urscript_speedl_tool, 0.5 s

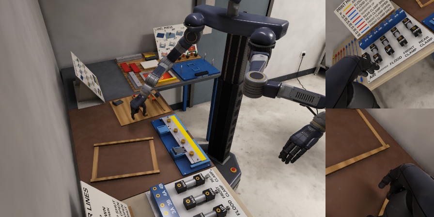R -157 917 1147, 0 100 -1, -83 -1 -56, 37, tips 15 11 124, 15 82 125, 6 44 74, -10 40 66, -21 39 60. L 529 740 677, 0 100 0, 91 0 42, 96, tips 15 12 123, 21 -106 124, 4 -106 125, -13 -107 122, -28 -104 102. Base. Camera 1014, -1 60 80, 100 1 0

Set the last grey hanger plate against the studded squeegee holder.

speedl(in_tool([-0.261, 0.035, 0.007, 0.02, 0.00, 1.14]), a=5) # right
rq_move(156) # right
set_thumb([0.000, 0.000, 0.000]) # right
set_index([0.000, 0.000, 0.000]) # right
set_middle([0.000, 0.000, 0.000]) # right
set_ring([0.000, 0.000, 0.000]) # right
set_little([0.000, 0.000, 0.000]) # right
speedl(in_tool([0.001, 0.000, 0.000, 0.00, 0.00, 0.00]), a=5) # left
rq_move(0) # left
set_thumb([0.000, 0.000, 0.000]) # left
set_index([0.000, 0.000, 0.000]) # left
set_middle([0.000, 0.000, 0.000]) # left
set_ring([0.000, 0.000, 0.000]) # left
set_little([0.000, 0.000, 0.000]) # left
set_base([0.000, 0.000, 0.000])
